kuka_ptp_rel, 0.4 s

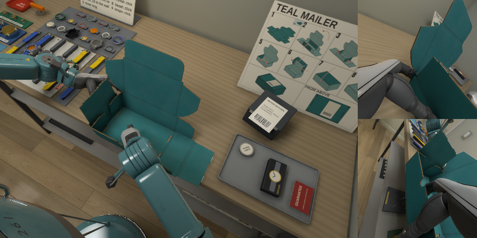R joints 32 28 -58 115 25 -67 9, 396 -40 15, 11 -7 -99, 59 81 1, 96, tips 16 -13 123, 21 106 124, 4 105 125. L joints 59 44 -87 73 -22 36 164, 486 111 59, -37 -87 -32, -92 30 23, 96, tips 15 12 123, 21 -105 124, 4 -106 125. Torso joints 360. Base. Camera 208 -257 652, 47 21 -86, 47 -88 4

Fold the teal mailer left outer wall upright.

R: PTP_REL {A1 1.31, A2 0.53, A3 -0.19, A4 -0.96, A5 3.21, A6 0.81, A7 -3.44}
R: SET_thumb({thumb_x -0.8, thumb_y 1.0, thumb_z 0.0})
L: PTP_REL {A1 -0.70, A2 0.76, A3 0.20, A4 1.75, A5 0.27, A6 -0.35, A7 -0.52}
